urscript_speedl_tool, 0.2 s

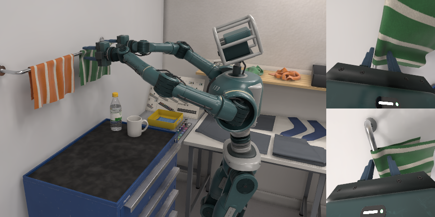R -285 348 1730, -93 6 37, 5 100 -3, 38. L -358 349 1556, -92 6 38, 6 100 -2, 36. Base. Camera 973, 1 37 93, 100 -2 0

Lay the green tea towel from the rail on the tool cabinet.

speedl(in_tool([0.003, -0.001, 0.002, 0.00, 0.00, 0.00]), a=5) # right
rq_move(174) # right
speedl(in_tool([0.000, 0.000, 0.000, 0.00, 0.00, 0.00]), a=5) # left
rq_move(177) # left
set_base([0.000, 0.000, 0.00])
